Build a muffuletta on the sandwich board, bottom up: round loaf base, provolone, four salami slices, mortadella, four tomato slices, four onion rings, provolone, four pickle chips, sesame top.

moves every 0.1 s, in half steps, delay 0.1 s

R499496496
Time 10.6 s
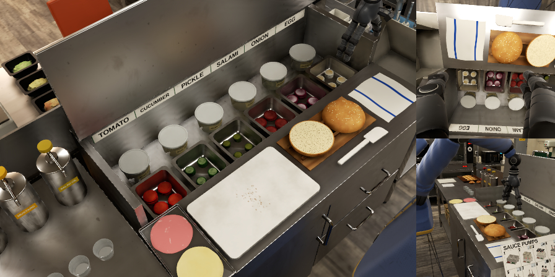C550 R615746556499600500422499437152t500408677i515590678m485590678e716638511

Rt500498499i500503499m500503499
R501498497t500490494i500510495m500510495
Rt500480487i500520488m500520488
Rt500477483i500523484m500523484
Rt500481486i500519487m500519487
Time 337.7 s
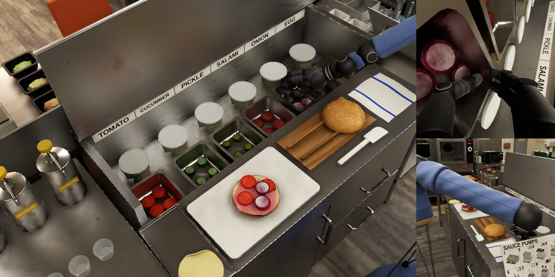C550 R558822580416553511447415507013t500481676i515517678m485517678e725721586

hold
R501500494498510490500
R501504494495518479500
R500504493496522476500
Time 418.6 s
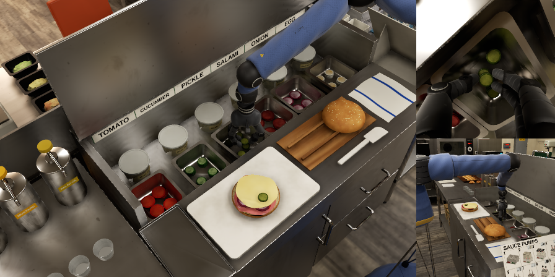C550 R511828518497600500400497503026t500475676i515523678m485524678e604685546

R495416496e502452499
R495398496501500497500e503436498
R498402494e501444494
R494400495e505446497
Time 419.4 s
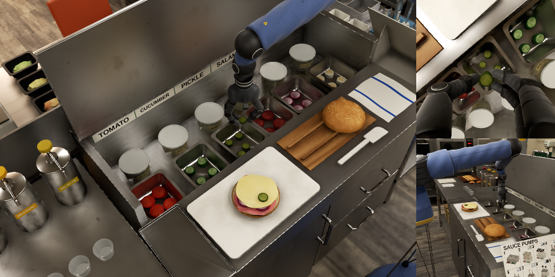C550 R510791514498600500400498503026t500475676i515523678m485524678e607662547

R514464408
R517482398e479494476
R518492395e477496474
R519496394e472504471
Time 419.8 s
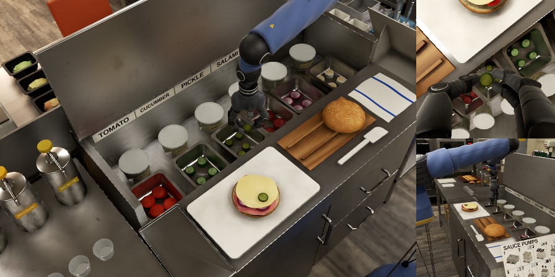C550 R513784495499600501400499503026t500475676i515523678m485524678e604657543

R519498394e471508469
R520496396e470508467
R520496396e468510464
R518496395e468506461
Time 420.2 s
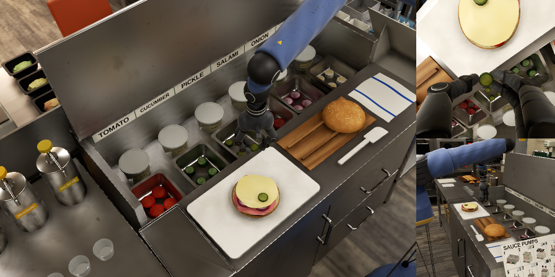C550 R518784472499600501400499503026t500475676i515523678m485524678e599657536

R519498394e466508458
R519500397e467514460
R517510408e468518461
R511528442e475526471
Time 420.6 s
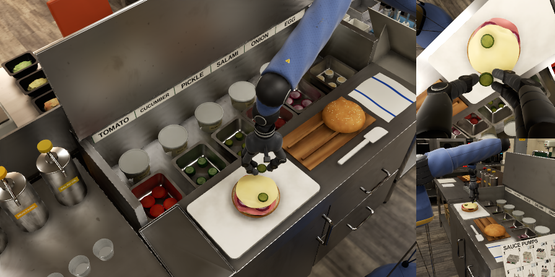C550 R523784450499600501400499503026t500475676i515523678m485524678e592658526

R505540472e485534489
R504540492e493534500
R501528497e494524499
R501514497e497512499
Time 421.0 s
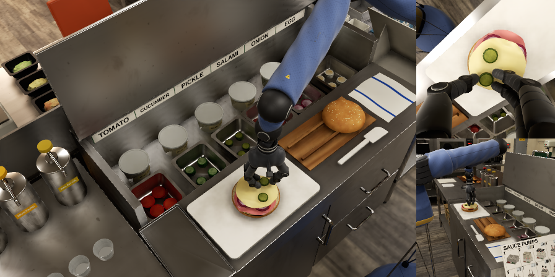C550 R524792445499600500400499503026t500475676i515523678m485524678e588663522

hold
hold
hold
Rm500498500
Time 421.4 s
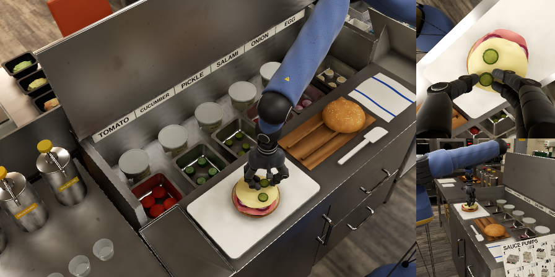C550 R524794445499600500400499503026t500475676i515523678m485524678e587664522

Rt500501500m500499500
Rt500499500i500501500m500501500
Rt500497500i500503500m500502500
Rt500497500m500503500
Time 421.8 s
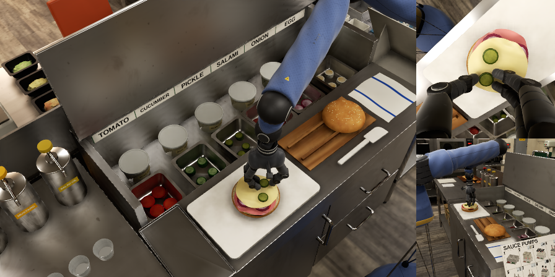C550 R524794445499600500400499503027t500474676i515523678m485525679e587664522

Ri500503500
Rt500497500i500505500m500504499
Rt500497500i500505500
R501496497t500497500m500503500
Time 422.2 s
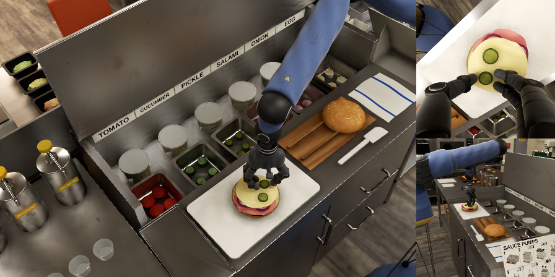C550 R524794445499600500400499503035t500470676i515528678m485528678e587664522

hold
R501496497t500498500i500502500m500502500
R501492497t500498500m500502500
R501484497t500496500i500504500m500504500
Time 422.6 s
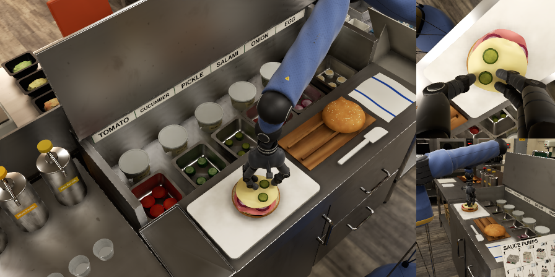C550 R524793445499600500400499503041t500468676i515531678m485531678e587664522

R502470499
R499460506t500504500i500496500m500495500
R488468540501500504500t500505500i500495500m500495500
R479484578501502509500t500508500i500492500m500495500e536488548
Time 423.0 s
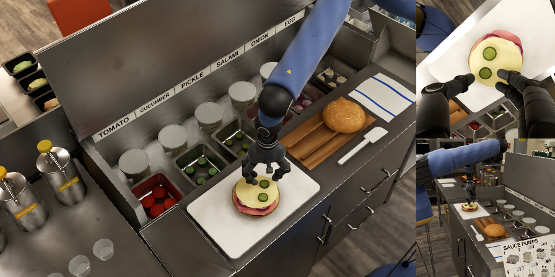C550 R523787447499600500400499503041t500467676i515531678m485531678e589661523

R473494599500502510500t500504500i500495500m500495500e541494556
R473494601500502510500t500504500i500495500m500495500e545496559
R473494599501500512500t500504500i500496500m500495500e541502552
R472496600502500510500t500502500i500499500m500499500e542502551
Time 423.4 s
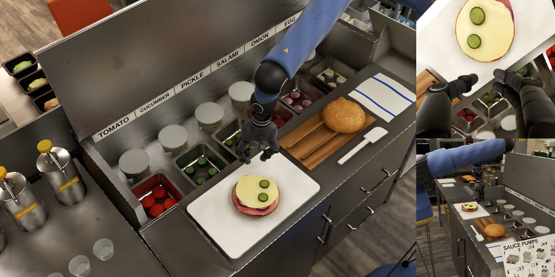C550 R517786468491600500400491505029t500474676i515524678m485525678e597658534

R472500597502502510500t500502500i500499500m500499500e539506546
R474510596502502510500m500499500e539514546
R473524594501502512500i500499500m500498500e534524542
R475538590501502509500t500499500i500501500m500499500
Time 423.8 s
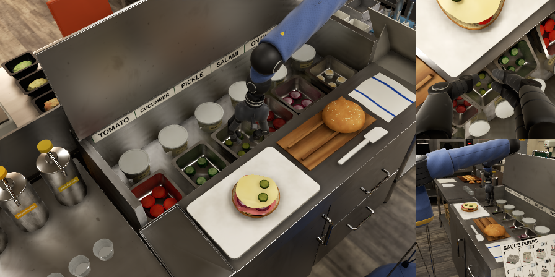C550 R509787490483599501402483505025t500476676i515523678m485523678e606659544

R480554580501500509500t500502500i500499500m500499500
R480566572501500509500t500499500i500501500
R483570563501502509500t500502500i500499500m500498500e512554521
R484566555501502509500t500500501m500499500e507548514
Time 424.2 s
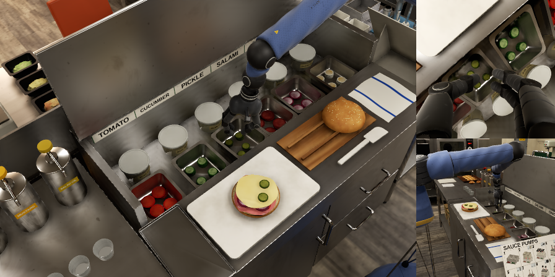C550 R504800508478598501403478506024t500476676i515523678m485522678e610668551

R490550541m500501500
R494532526502500503500m500501500
R497514509502500503500
R500502500t500500499
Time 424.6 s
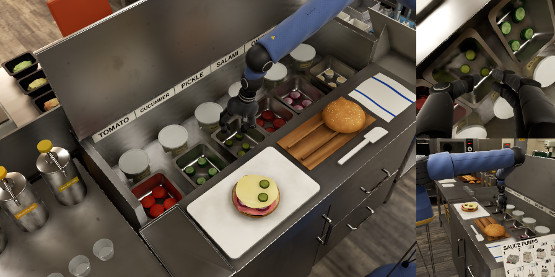C550 R501810517475597502403475506023t500477677i515522678m485522678e612675554

hold
hold
R501498497
hold
R501502497
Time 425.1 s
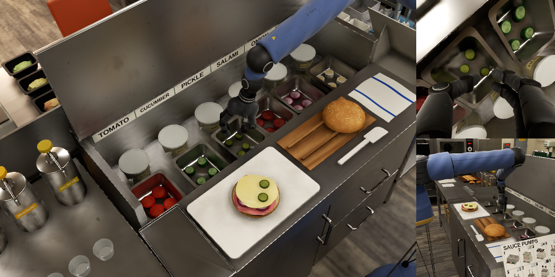C550 R501810517474597502404474506023t500477676i515522678m485522678e612676554

R499520498499502503500
R498542501499502506500
R496560505500504507500e498548501
R496568508502504506500e494554499
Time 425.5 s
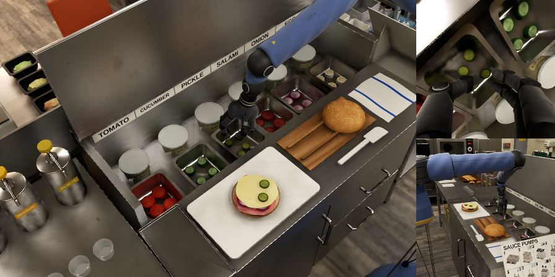C550 R501817517472596502404472508023t500477676i515522678m485522678e612680555

R498562504501502504500e495550496
R502548499502502506500
R507530495503500518500
R509512496503500529500
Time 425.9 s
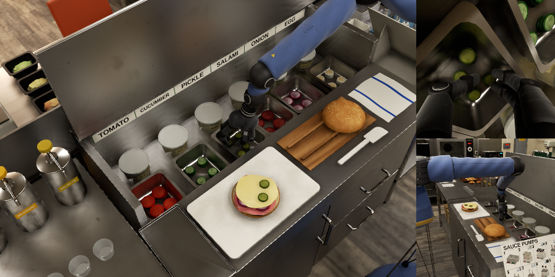C550 R500830518468595503406467509023t500477676i515522678m485522678e612689554

R515502497503500525500
R517498496501500516500
R518498495e519506514
R523500494500500500500e511496509
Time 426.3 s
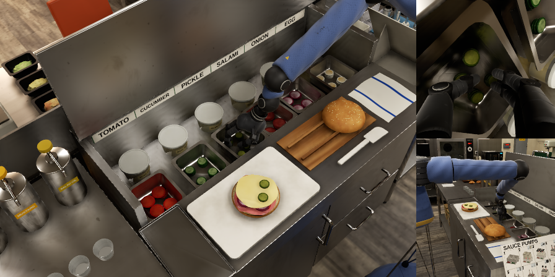C550 R503831518454588504412453509022t500477676i515522678m485522678e620693561

R523500494499500488500t500499501
R521500495498500480500
R512498496499500484500
Rt500498501
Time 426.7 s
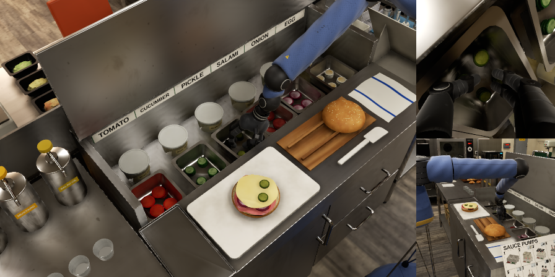C550 R507831517461592504408461509022t500478676i515522678m485522678e619691561

hold
Rt500497501
hold
R496490498
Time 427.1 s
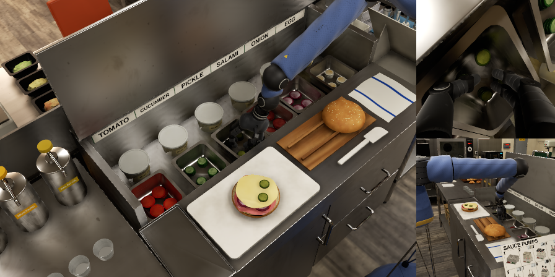C550 R508831518463593504408463509022t500478676i515522678m485522678e619690560

R494482499t500497501
R494468499t500499500
R498454497t500501499e502476503
R501442497
